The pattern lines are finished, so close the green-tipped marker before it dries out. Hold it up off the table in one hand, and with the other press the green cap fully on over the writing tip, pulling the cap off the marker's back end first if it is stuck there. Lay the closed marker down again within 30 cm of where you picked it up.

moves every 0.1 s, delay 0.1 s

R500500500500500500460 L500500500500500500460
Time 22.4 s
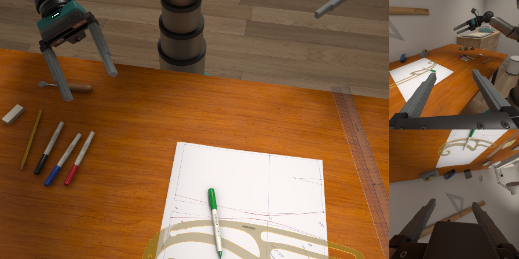C556 R455625353542534416587460528080e413636461 L559633422421521442440496580080e582627519

R503503499500498503460 L499501499497501497460
R508507497499495507460 L497502496493502493460
R516514493497490515460 L493503492487504486463
R524521488495484523466 L489506489480507478500
R530527486494480528500 L487508486474510473500
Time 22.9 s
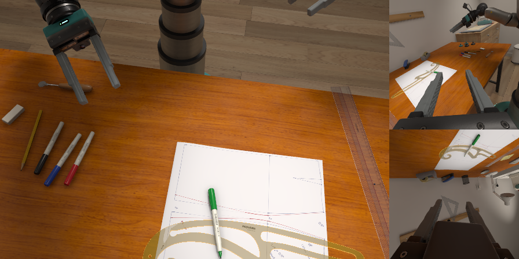C556 R459628351545537419589471535052e411635458 L558634420422523442443512582050e581628518

R532530486493476531500e479480455 L486508484472512470500
R531529487492474532500e479474450 L486508484471513469500
R529528487491473531500e484470447 L485508484471514469500
R529527488490472530500e490467445 L485508484472516470500
R528526488489470530500 L486508484472517470500
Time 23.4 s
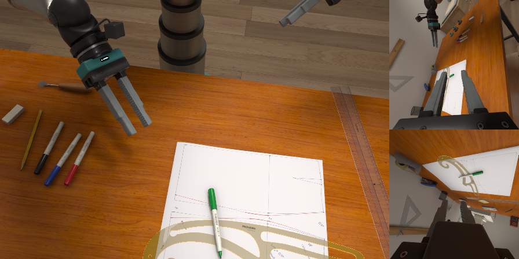C556 R477645343552557436560530574027e401624433 L549639411426537445492577563031e578633509

R526524489489471528500 L487508484473517471500
R523521490490473526500 L487507485475516473500
R521520491490474525500e518485461 L487507486476517474500
R520519490489474525500e525503471 L488507487477518474500
R521519490489473526500 L487507486477520473500
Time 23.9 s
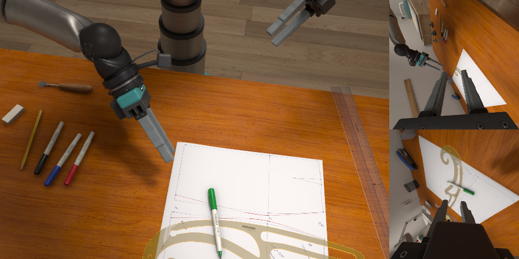C556 R490657337548572449494560580027e404608406 L542643403430549447550586514031e577635500

R523520490489471527500 L487507485476522472500
R523521490489470528500 L486508484476523472500
R523520489488470529500 L486508485476524472500
R522519488488470529500 L486508485476525473500
R521519487488471530500 L486508484477527473500
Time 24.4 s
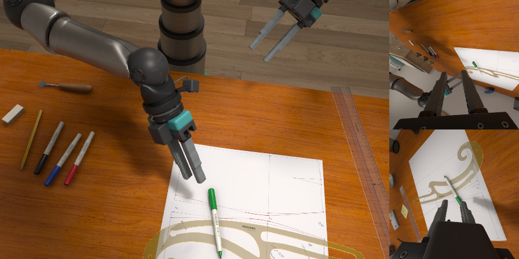C556 R501669330532584456427552545027e423616394 L534647395437561451577543454031e577634489

R519518487489472531500 L486508484478527473500
R518517488491473530500 L487507486479527475500
R516514489493476526500 L489506488482525478500
R512510492495483519500 L492505491487518484500
R507506495497490512500 L494503494492511490500
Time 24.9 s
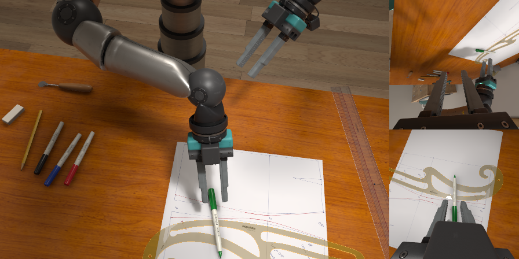C556 R510679324509588453400508496027e446618386 L528651387444570456551487415031e577631477

R503503498499495506500 L497501497496506495500
hold
hold
R500501500
R499505498
R499510495500501500500
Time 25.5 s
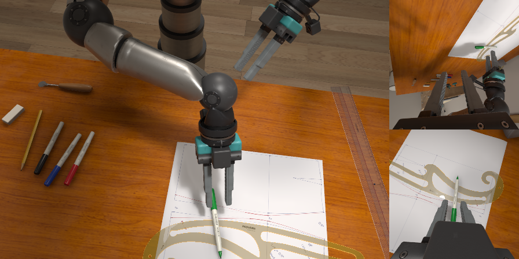C556 R511680323505587452401500490027e452617385 L527652386445571456543479412031e576630475

R499517491
R500522488500501500500
R500522488500501500500
R500518490
R500512493
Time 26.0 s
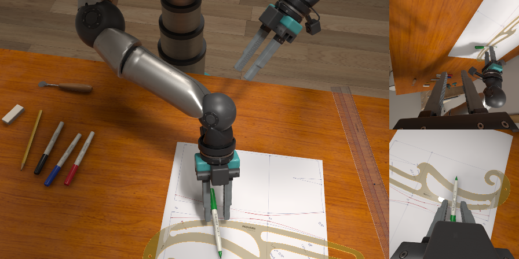C556 R511689318504588452400500492027e457619386 L527652386445571456543479412031e576630475

R501507496
R501503498
hold
hold
hold
R499500500500501500473
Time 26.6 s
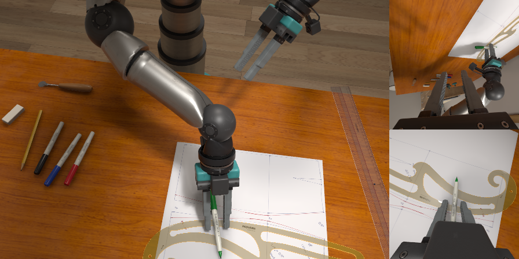C556 R511693316504588452400500492027e461620386 L527652386445571456543479412031e576630475

hold
R500500500
hold
hold
hold
R500499500 L500500500500500499500
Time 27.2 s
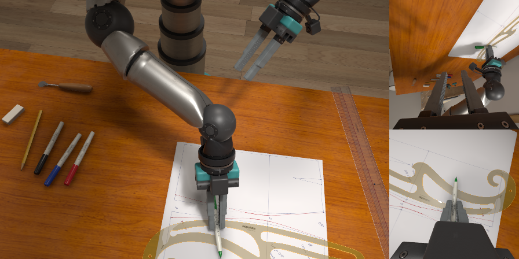C556 R511693316503588452400500492010e461620387 L527652386445571456543479412031e576630475

R500496500 L499501498497503496500
R500492500 L497502496493508493500
R500486503500499498500 L494503492487514487500
R500482508501499496500 L491505489483520481500
R500480516502500493500e474500501 L489505487480524477500
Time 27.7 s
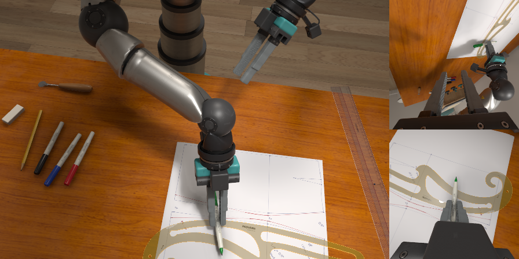C556 R511689317505587452400501492010e458619386 L525653384448572455530466411031e576629473

R502479524504499490500 L489505486479526475500
R502480531505499486500 L490506487480527474500
R502481535505498484500 L489506486481528473500
R502481538506498484500 L489506486482528473500
R502481538507498484500 L489505487483528473500
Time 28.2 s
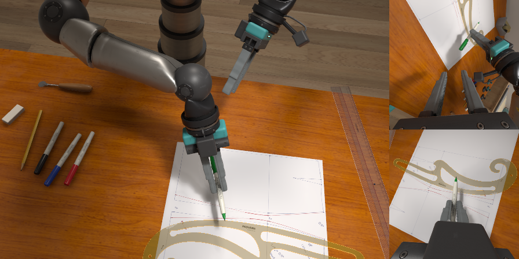C556 R512677332526587457404525490010e440618388 L519656376461577449458436436031e575625465

R502482535507498485500 L491505487485527474500
R502484530506498487500 L491504488487525476500
R502489522504499490500 L493503491490518482500
R501493514503499494500 L496502495494511489500
R501497507502499497500 L498501498497506495500
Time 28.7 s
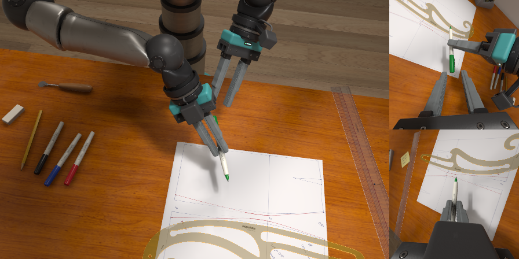C556 R513668348547581466412547491010e424614392 L514658370471579445415453478031e573618456

L499501499499502498500
hold
hold
L500503498
L500506496500498500500
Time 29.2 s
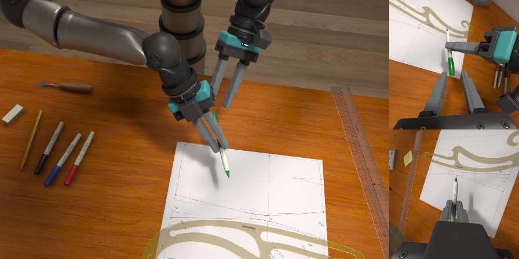C556 R514668348549581467413548491010e423613392 L514659370472579445412456482031e573618455

L499511493500497500500
L498515491500497500500
L498516490
L498514490500499500500
L498510493500499500500
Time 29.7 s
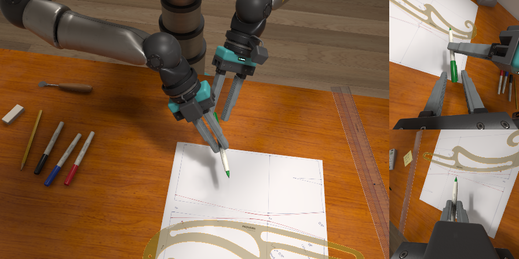C556 R514668348548581467413548491010e423613392 L513666365474579444413456478031e569620453

L498506496
hold
hold
L500500500500500500469
hold
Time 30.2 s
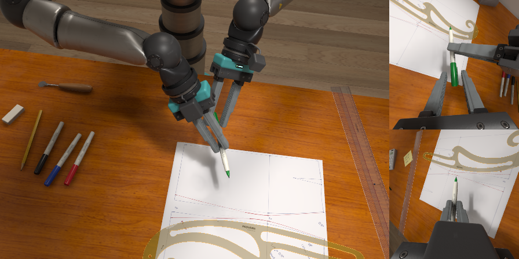C556 R514668348549581467413548491010e423613392 L513668364474579444413456478029e567621452

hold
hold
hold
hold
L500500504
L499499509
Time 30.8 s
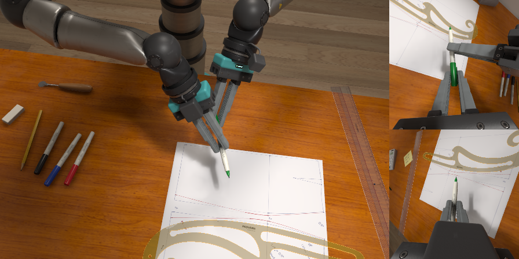C556 R514668349549581467413549491010e423613392 L512668364474579444413455478015e567621452

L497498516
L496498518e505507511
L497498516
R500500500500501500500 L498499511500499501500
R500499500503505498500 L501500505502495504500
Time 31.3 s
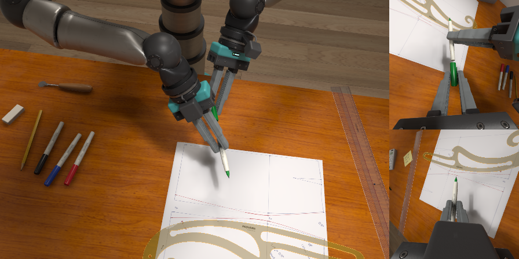C556 R514668348548581467413548491010e423613392 L511667371474579444413455478016e569623457

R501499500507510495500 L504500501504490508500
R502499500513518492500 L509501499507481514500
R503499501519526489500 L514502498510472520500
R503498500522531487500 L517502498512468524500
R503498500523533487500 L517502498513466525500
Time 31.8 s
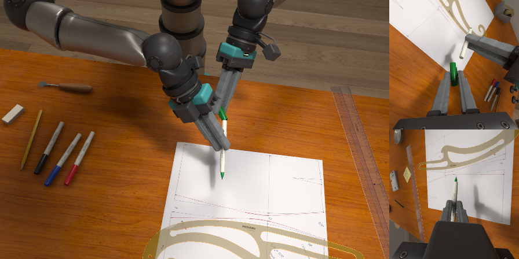C556 R514667348550581470424558531010e423615393 L516668372473579445440441445016e569627460

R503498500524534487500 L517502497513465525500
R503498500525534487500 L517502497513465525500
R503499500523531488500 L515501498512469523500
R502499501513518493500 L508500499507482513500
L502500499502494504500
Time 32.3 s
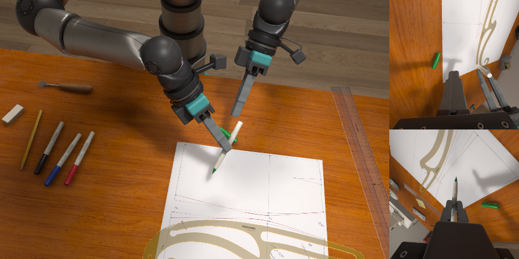C556 R516666348552581474469546583010e426621396 L524668371471579446506445416000e565633465

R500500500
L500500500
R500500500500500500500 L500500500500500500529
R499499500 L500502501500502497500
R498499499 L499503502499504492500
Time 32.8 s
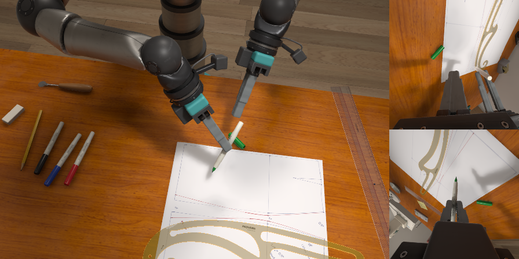C556 R516666349552581474474544586010e426621396 L524669370471579446512447416003e564633465

R497499499 L499506503498507485500
R496499498 L498508504497510479500
R495499498 L498510505498513474500
R494499497 L498511506499514471500
R494498497 L498511506501515471500
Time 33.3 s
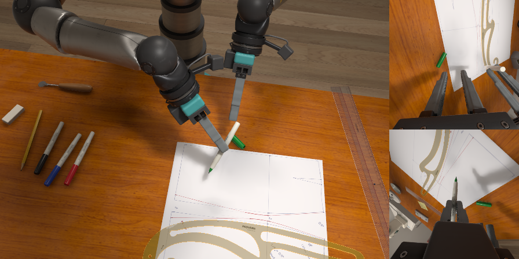C556 R514666348552581474474544586010e425620396 L524673373492584447478446419029e564632462

R494498497 L497511506503515471500
R495498498 L498510507504515471500
R495498497 L498510507506515472500
R495498497 L498509506507514474500
R495499498 L498509506508513476500
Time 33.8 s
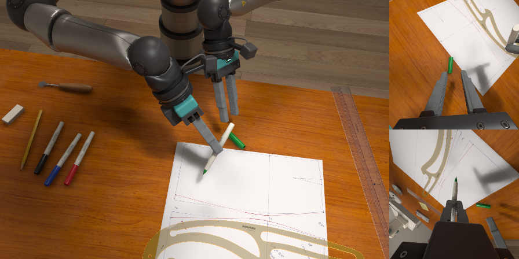C556 R511664346552581474474544586010e423618396 L523679376523584451433477429029e559628453

R496499499 L498507505507509482500
R497499499 L499504503505506489500
L500501502502503495500
hold
hold
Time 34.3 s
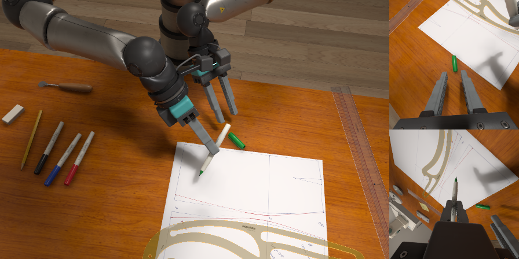C556 R509664346552581474474544586010e421617396 L522681378537581454422500438029e552625447

L500501500
hold
L501504497
L503509494501499500500
L506515490
L509520486500499500500
L510521486
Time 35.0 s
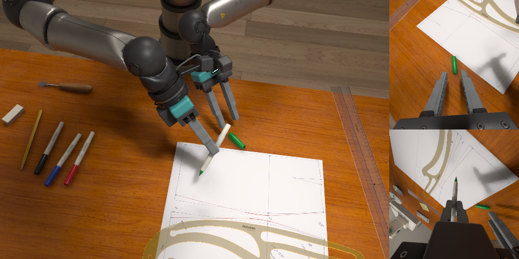C556 R509664346552581474474544586010e421617396 L523685375537581455423500437029e550625447

L508518488
L505512492
L503508496
L502504499
hold
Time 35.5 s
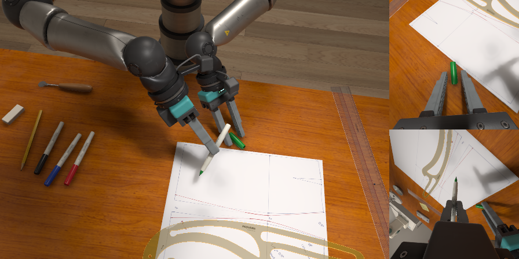C556 R509664346552581474474544586010e421617396 L527693370538581455423500436029e547626446

hold
L501501499500499500471
hold
hold
hold
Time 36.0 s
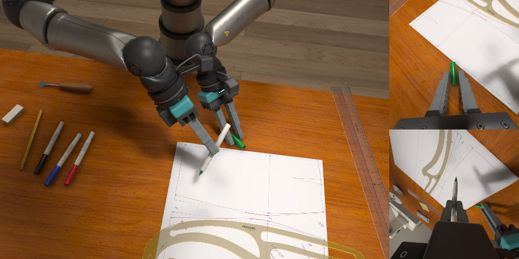C556 R509664346552581474474544586010e421617396 L527693370538581455423500436014e547626446

hold
hold
R501500500501501500500 L500499501
R501500500503504499500 L501494501
R502500500507509497500 L501486500499499501500
R504501500511514495500 L503480500497495504500
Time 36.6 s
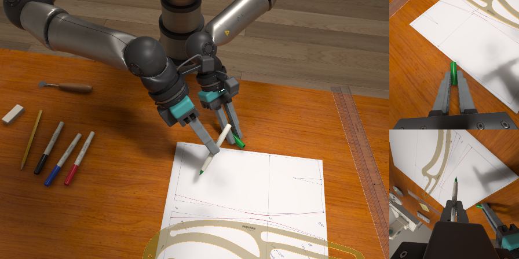C556 R510664346552582474475543587010e422618396 L527693370538581455423500436013e547626446

R506501501515519493500 L507479499495488510500
R506501501518523492500 L511483499491480517500
R507501501519525492500 L514489498488473523500
R507501501520526492500 L517493498487468526500
R507501501520526492500 L518494498487466528500
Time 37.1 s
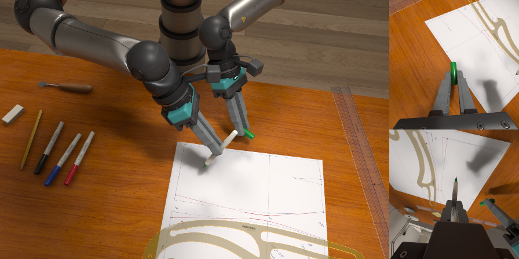C556 R512665346554581478516516598010e426622397 L532683369530583454448474419013e555627450

R508501502521526493500 L517494498488465528500
R508501501521526493500 L516494497490465528500
R508501501521526493500 L516494497491465529500
R508501502521526494500 L516494497492464529500
R509501502521526494500 L516493497494464529500
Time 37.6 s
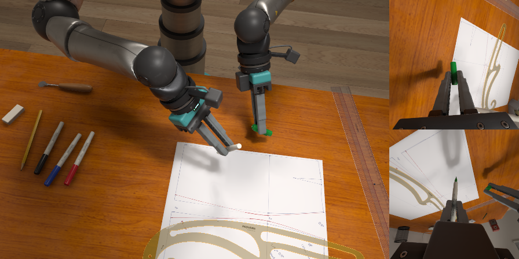C556 R516665346556581482556479580010e432627398 L540680368517586452518449416013e558633459

R509501502521526494500 L515493497496465529500
R509501502522526495500e517511505 L515493497497465529500
R510501503522526496500 L514493497498464530500
R511502503522526496500 L514494496500464530500
R510502503521526496500 L514493496501465530500
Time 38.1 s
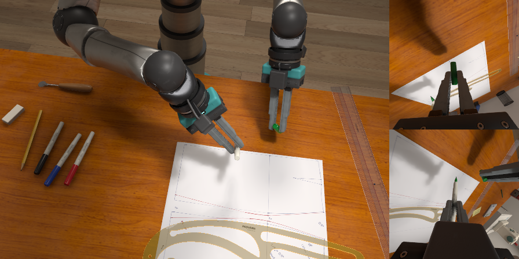C556 R521666348558581488581446524010e440633400 L549675366500587450591479464013e554637463

R510501503521526496500 L514493496502465529500
R510501503522526496500 L513493496504465529500
R511501503523526496500 L513493496506465530500
R511502504523526497500 L513492495507465530500
R512502504522526498500 L513492495508465529500
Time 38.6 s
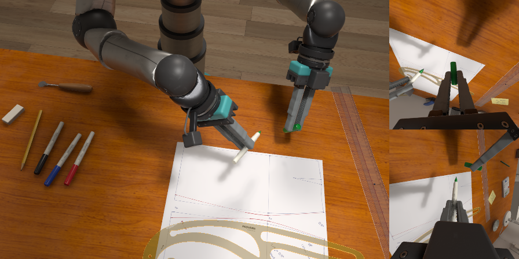C556 R527667349560580493572443461010e449636402 L556671364484585450589534529013e550636458

R512501504522526498500 L512492495510466529500
R512502504523525498500 L512492495511466529500
R511502504522524498500 L512492495512467529500
R510501504519521499500 L511492495513468528500
R508500503515517499500 L509493496512473523500
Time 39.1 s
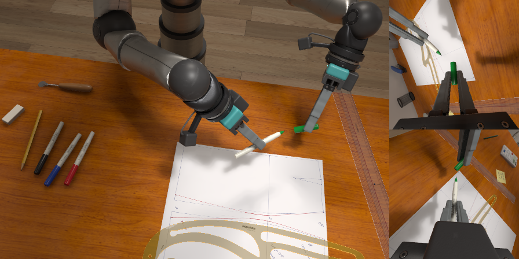C556 R533668352561579498539468414010e458639405 L563667361469582451525557578013e550629450

R505501501510512500500e511502504 L506495497509481516500
R503501501506507500500 L504497499505489510500
L502499500502495504500
hold
hold
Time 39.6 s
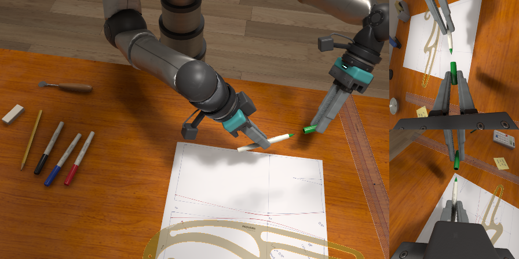C556 R536669352562579499520483404010e463639406 L566665360462579452484546587013e552623446

hold
L497500499500500501500
L494500498500499502500
L491500496
L489501496499499501500
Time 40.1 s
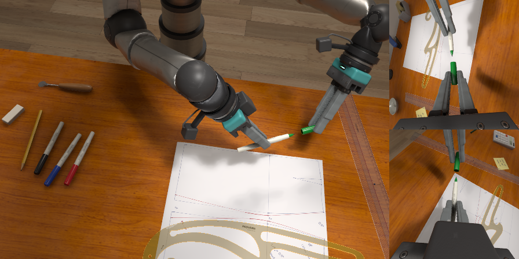C556 R536669352562579499521483404010e463639406 L564665359461578451483546587013e551624446

L489501497499499501500
L493501498
hold
hold
L500500500
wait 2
L498500500
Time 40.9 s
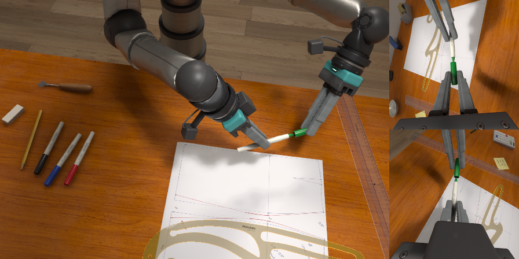C556 R536669352562579499521483404010e463639406 L560665358461578450482546587013e548625446

L496501499e501503503
L493501499e501503503
L492502499500499501500e499503503
L490501498e496503501
L490501497
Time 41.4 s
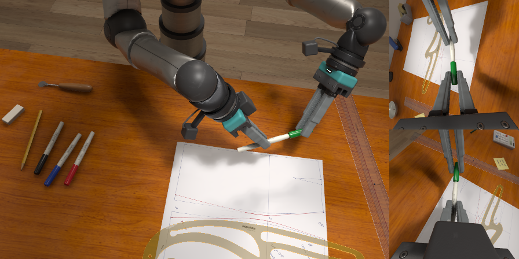C556 R536668352562579499521483404010e463639406 L557666358461577450480546587013e548626447

L489500496
L489501497e498501501
L490501497e500502502
L490501498e500502502
L490500498e500502501
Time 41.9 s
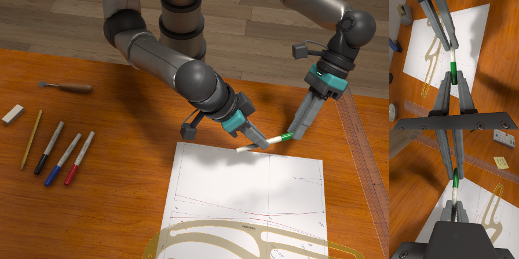C556 R535669352561579499521483404010e463639406 L553666356462578450480546586013e547627447

L490500498e500501500
L491500498
hold
hold
L496499500
L500499501
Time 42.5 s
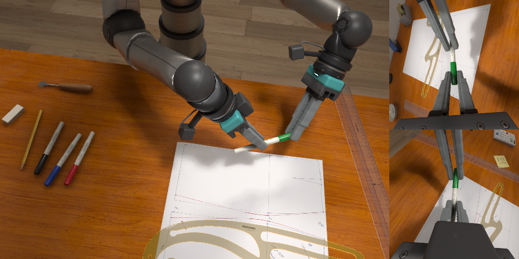C556 R534669352560580499521483404010e462639406 L552666356463578450480546586013e547628448

L504499501
L506499502
hold
hold
L501499500
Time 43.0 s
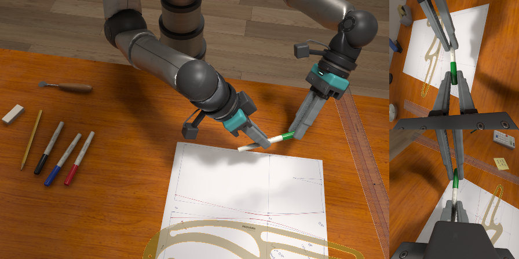C556 R536668353562579499521483404010e463639406 L554666357461577450480546587013e549627448

hold
L501499500500500500520
L500499500
L498499500
L499498501
R500501500 L502495504
R501506498502503501500 L507490510
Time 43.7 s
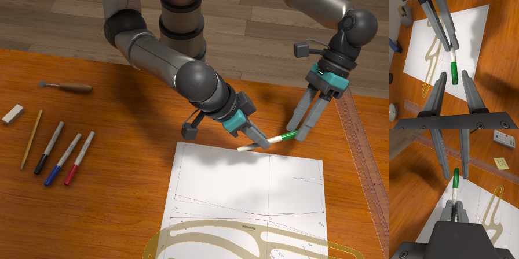C556 R536669352562579499521483404010e463639406 L554665357461578450481546587033e549627448

R503513495504506503500 L511484515
R505524491506511505500 L516479521
R506534487508515507500 L519477525
R506537487507515508500 L520479527
R505535489506513507500 L519482525
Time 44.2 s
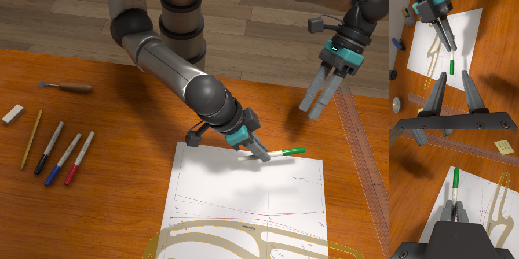C556 R538679349556583498507494400010e468638405 L561656366462577450480546586033e552630452

R503528494504508504500 L514487518
R501520497501504502500 L509493512
R501512498e499499498 L503497506
R500507500e497498497 L501499502
R499503500e497499498
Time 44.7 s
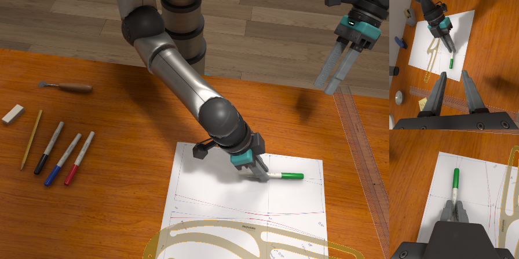C556 R539693346549587497493500400010e473636404 L567650375461577450481546586033e555632456

hold
hold
hold
R500501500501500501512
hold
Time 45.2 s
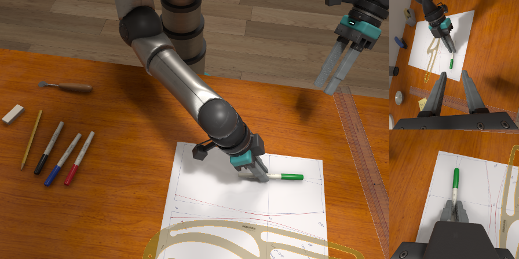C556 R539693346550587496493500400010e472636403 L567650375461577450481546587033e555632456

R501500500500500500500
R500499500
R499498500
R498496499
R495491500
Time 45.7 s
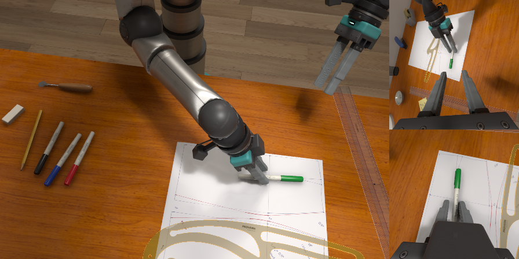C556 R539693346550587497493500400022e472636403 L567650375461577450481546587033e555632456

R493484501
R490475501500500500523
R488465501
R487461501
R488462500
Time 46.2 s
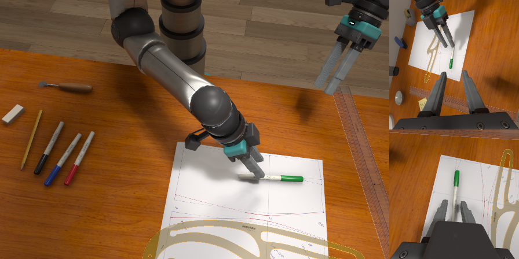C556 R534682346549587496493500400032e467636403 L567650375461577450481546587033e555632456

R491468500
R494478500
R497488501
hold
R500499500
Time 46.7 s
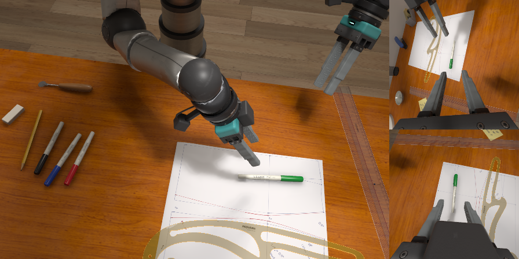C556 R530667346549587497493500400045e464635400 L567650375461577450481546587033e555632456

hold
hold
hold
hold
hold
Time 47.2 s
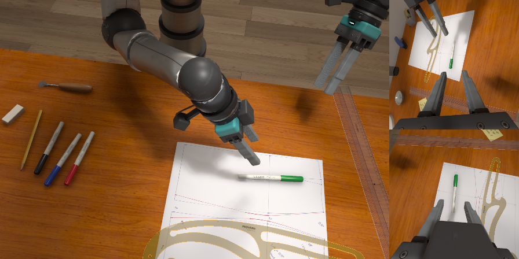C556 R530667346550587497494500400045e464635400 L567650375461577450481546587033e555632456

hold
hold
hold
hold
hold
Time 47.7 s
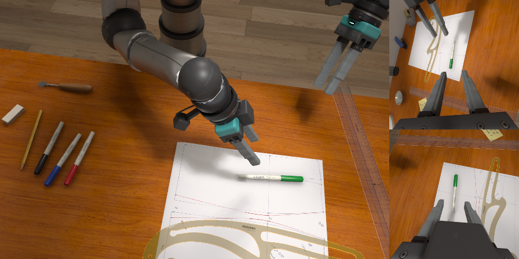C556 R530667346550587497494500400045e464635400 L567650375461577450481546587033e555632456

done
